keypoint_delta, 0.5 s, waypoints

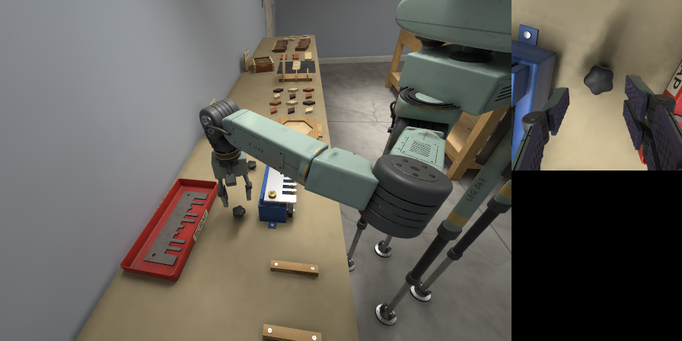R -93 475 454, 1 100 0, -99 1 -12, 54. Base. Camera 565, -5 65 76, 100 8 0

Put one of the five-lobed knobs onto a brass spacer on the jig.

R497565501498500502499499499 B500500500
